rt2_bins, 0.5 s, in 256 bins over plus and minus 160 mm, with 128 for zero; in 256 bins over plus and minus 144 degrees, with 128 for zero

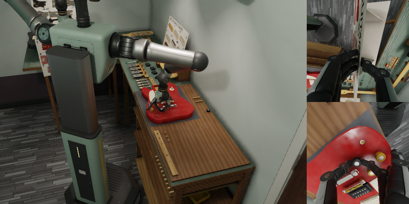R 262 -361 78, 0 3 -100, -9 100 3, 18, tips 0 -22 144, 23 85 142, 0 14 146, -23 84 143. L 435 412 401, 5 5 -100, 72 69 8, 0, tips 0 9 144, 23 -6 146, 0 -6 146, -23 -6 146. Base. Camera -1059 -747 1122, 77 26 -59, 33 -94 2

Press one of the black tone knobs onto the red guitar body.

0 127 129 126 128 128 128 248 128 128 128 128 128 128 128 128 128 128 128 128 128 128 128 128 128 128 255 128 128 128 128 128 128 128 128 128 128 128 128 128 128 128
